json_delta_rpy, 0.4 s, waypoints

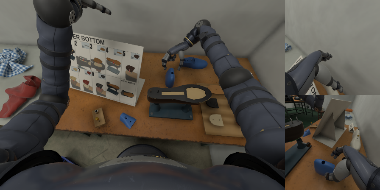R 581 -159 90, -46 5 -89, 11 99 0, 60, tips 15 10 125, 23 86 126, 6 83 125, -10 40 66, -21 39 60. L 618 176 371, 71 -49 -50, -62 -77 -12, 96, tips 15 12 123, 21 -106 124, 4 -106 125, -13 -107 122, -28 -104 102. Base. Camera 118 1 568, 51 1 -86, 1 -100 0

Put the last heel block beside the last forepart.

{"right": {"position": {"x": -8.2, "y": -0.7, "z": -30.6}, "grip": 0.49, "thumb": {"thumb_x": 0.1, "thumb_y": 6.4, "thumb_z": 0.0}, "index": {"index_x": 0.0, "index_y": -6.0, "index_z": 0.0}, "middle": {"middle_x": 0.0, "middle_y": -8.3, "middle_z": 0.0}, "ring": {"ring_x": 0.0, "ring_y": 0.0, "ring_z": 0.1}, "little": {"little_x": -0.2, "little_y": 0.0, "little_z": -0.8}}, "left": {"position": {"x": -0.2, "y": 0.0, "z": 0.2}}}
